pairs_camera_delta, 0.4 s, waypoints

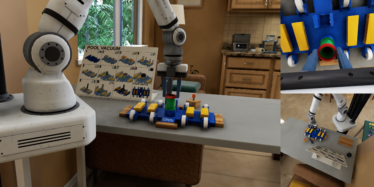R 123 3 993, -2 97 25, 96 9 -26, 43. Base. Camera 1169, 2 -97 -24

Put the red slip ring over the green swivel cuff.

position x=+0 y=+10 z=+2 grip=-11 | base forward=+0 left=+0 turn_left=+0.0
